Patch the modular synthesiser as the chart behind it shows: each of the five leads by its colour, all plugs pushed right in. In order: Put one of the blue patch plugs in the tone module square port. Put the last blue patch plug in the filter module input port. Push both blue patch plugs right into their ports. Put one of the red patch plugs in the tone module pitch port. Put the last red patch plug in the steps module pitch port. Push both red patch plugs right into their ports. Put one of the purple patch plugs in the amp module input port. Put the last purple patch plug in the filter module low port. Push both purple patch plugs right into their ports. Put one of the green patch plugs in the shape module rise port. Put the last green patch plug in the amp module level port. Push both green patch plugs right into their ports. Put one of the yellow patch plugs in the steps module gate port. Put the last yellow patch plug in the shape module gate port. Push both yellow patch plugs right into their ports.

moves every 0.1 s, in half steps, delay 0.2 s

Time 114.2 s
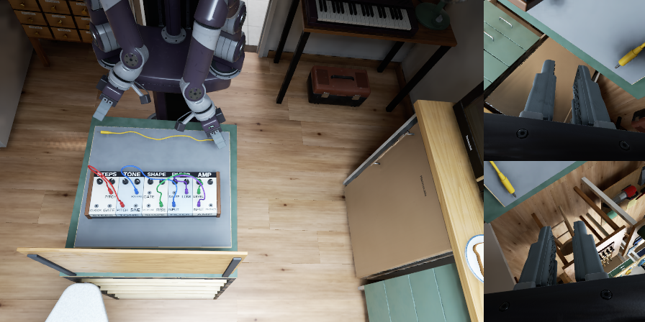C564 R420740396447578467497459409022e427642455 L515752383541587472478540589022e506646437

R489556516533504520500
R490562513533502520500
R492566512530502519500
R495562509524502514500e542556431 Le499500498
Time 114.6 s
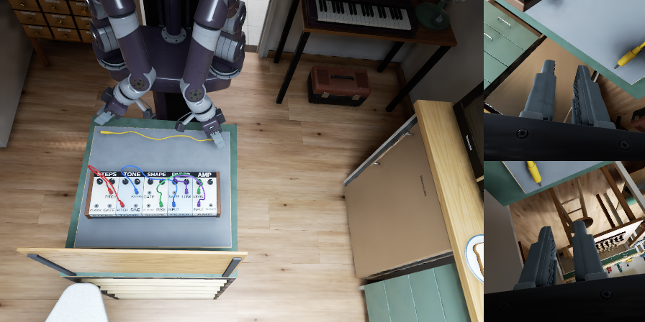C564 R417751399434574487499482402022e437647439 L515753383541587472478539589022e506646437

R497552508517500510500 L499498503
R497536508511500504500
R498522505
R501510502500500500500
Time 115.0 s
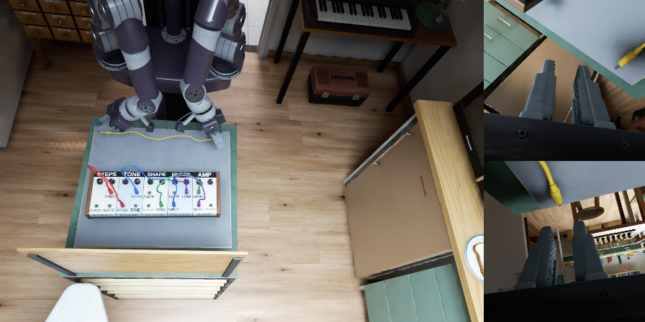C564 R416763401427568500499499400022e446658423 L515753383541587472478539589022e506646437

hold
hold
hold
R496504502e504500489 Le495492489
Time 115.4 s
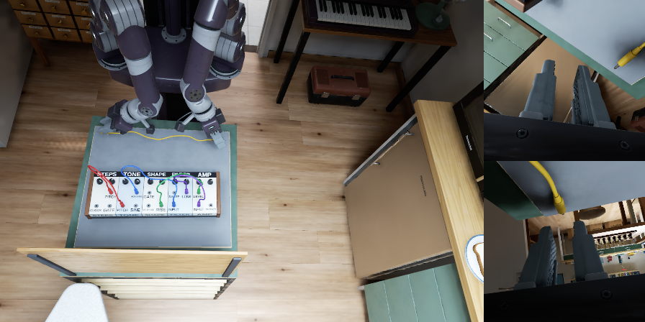C564 R416765401427568501499500400022e448661420 L515752383541587472478539589022e506646437

R496510502e506504484
R496518502
R497524503
R499524503
R499522503
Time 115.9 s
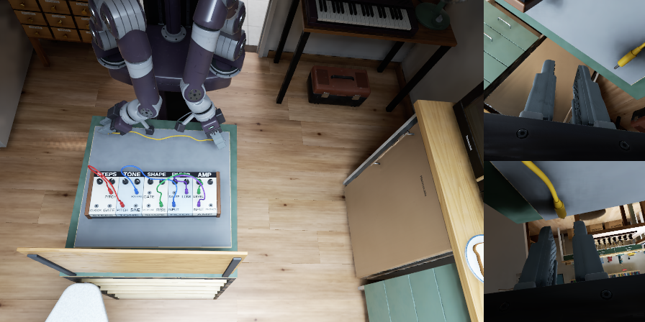C564 R416768401427568501499500400022e449663417 L515753383541587472478539589022e505645435

R499516503
R501510502
R500504500
hold
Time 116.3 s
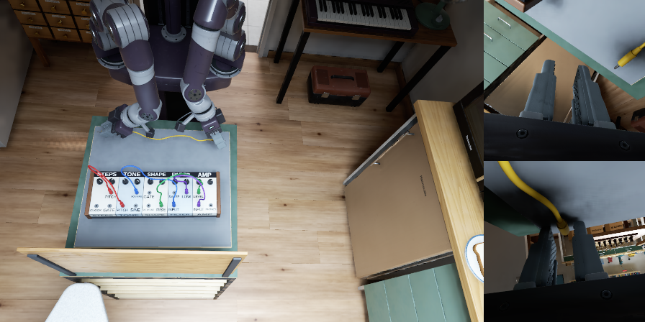C564 R415772401427568501499500400022e451666415 L515753383541587472478539589022e505645435

hold
R498500501
R501498502499500498478
hold
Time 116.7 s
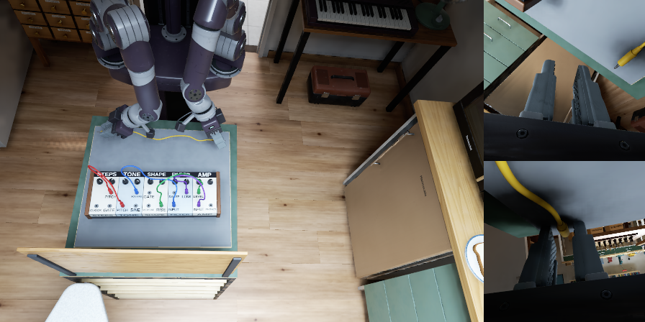C564 R416772401426568501499500400022e451666415 L515753383541587472478539589022e505645435

hold
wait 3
R498496501
R498492501
R501484502499500498500
